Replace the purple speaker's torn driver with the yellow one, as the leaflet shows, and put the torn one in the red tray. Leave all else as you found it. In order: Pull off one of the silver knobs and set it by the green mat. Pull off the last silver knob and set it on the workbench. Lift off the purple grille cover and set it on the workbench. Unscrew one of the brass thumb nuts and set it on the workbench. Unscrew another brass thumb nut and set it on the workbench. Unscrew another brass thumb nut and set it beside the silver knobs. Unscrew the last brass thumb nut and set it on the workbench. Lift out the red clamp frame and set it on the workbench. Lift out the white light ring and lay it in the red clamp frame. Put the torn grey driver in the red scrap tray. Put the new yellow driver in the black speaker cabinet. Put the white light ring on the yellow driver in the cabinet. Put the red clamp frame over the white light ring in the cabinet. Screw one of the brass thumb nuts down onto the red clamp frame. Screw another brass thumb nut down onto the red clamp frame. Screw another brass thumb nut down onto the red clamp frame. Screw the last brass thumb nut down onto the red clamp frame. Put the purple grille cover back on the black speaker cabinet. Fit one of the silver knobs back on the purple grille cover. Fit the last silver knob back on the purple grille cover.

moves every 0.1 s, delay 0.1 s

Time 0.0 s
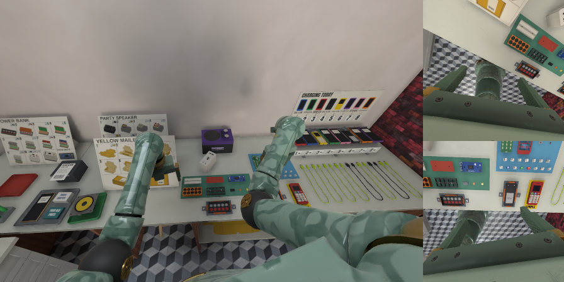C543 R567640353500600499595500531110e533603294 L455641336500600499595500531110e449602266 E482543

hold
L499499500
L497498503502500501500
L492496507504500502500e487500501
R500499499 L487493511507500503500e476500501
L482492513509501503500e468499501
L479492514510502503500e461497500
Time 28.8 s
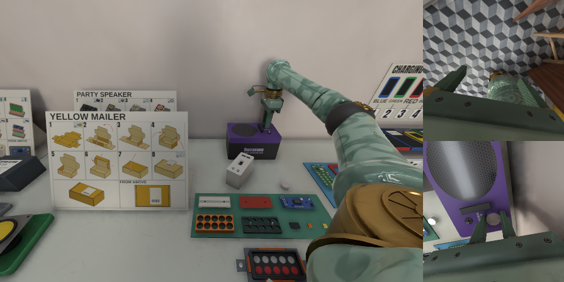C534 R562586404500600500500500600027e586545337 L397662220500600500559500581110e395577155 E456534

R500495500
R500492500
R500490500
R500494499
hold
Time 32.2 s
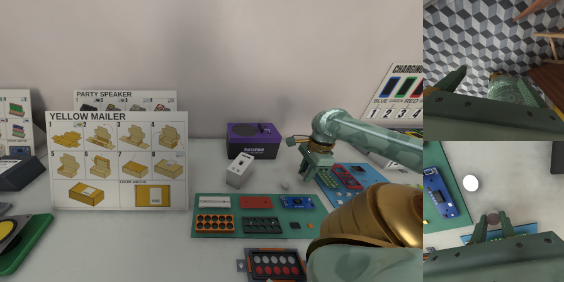C534 R586611350500600500500500600027e624555287 L397662220500600500559500581110e395577155 E456534

R501511500
R500506499
R500504499
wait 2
R500500500500500500500
hold
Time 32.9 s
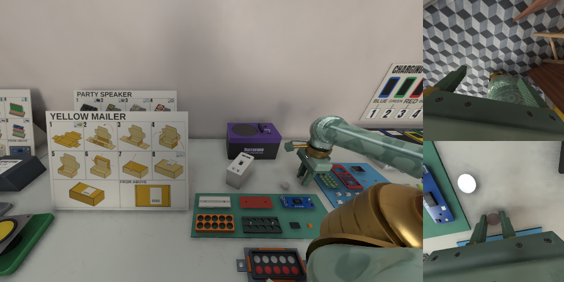C534 R586613350500600501500499600027e624556287 L397662220500600500559500581110e396577155 E456534

hold
hold
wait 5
R500500500500500500510
hold
hold
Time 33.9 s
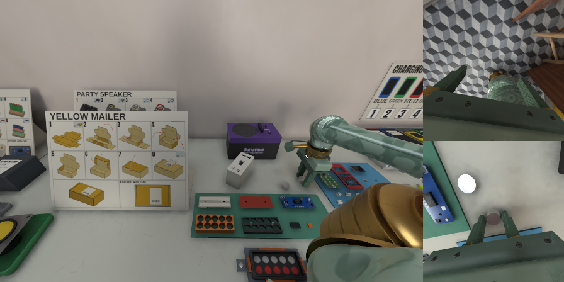C534 R586614350500600501500499600037e624556287 L397662220500600500559500581110e395577155 E456534

hold
R500497499
R500494499
R501489499
R501484500
R500474500e501492500
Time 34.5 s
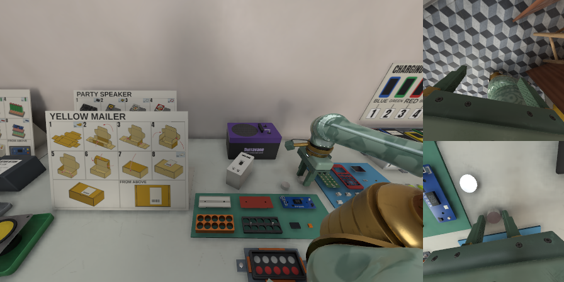C534 R586610350500600501500499600037e624554287 L397662220500600500559500581110e395577155 E456534

R499462500500501500500e500487503
R495456507500507500500e499480510
R489458518499517501500e494475524
R482465529499528501500e487476537
R475474538499536500500e481481545
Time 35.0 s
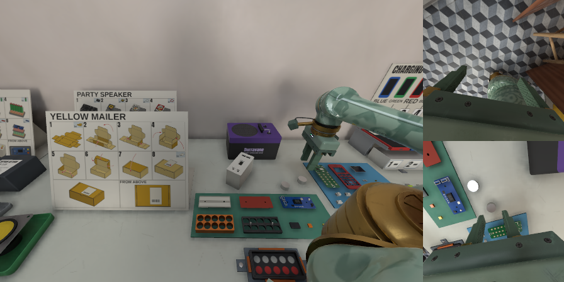C534 R583591355499600501517499599037e622544296 L397662220500600500559500581110e395577155 E456534

R471481543500541500493e477489547
R471484544500541500500e473495547
R472485544500542501500e469501546
R472486544500542501500
R471488544501542500500
